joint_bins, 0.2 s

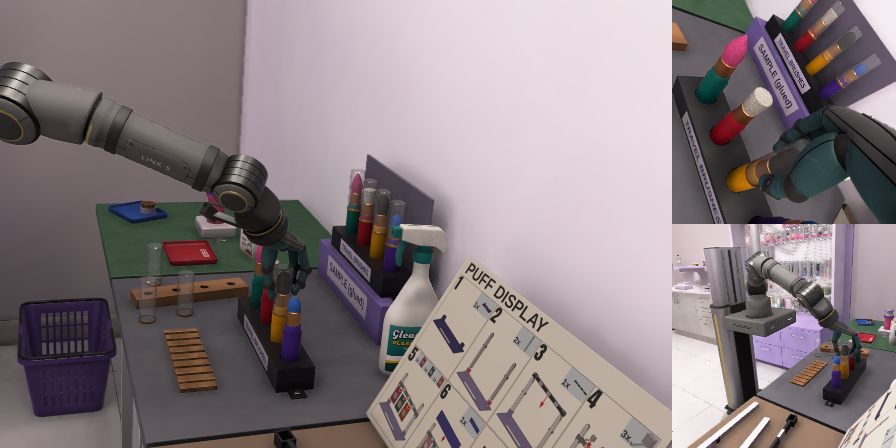R joints 49 63 35 57 2 47 -65, 607 -220 122, 1 -1 -100, 89 46 0, 26, tips 13 19 104, 18 57 105, 4 57 105. Torso joints 519. Base. Camera 254 -1316 623, 35 88 -32, 94 -34 9

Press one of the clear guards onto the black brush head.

128 126 128 128 128 130 129 100 128 126 128 128 131 128 128 131 128 128 128 128 128
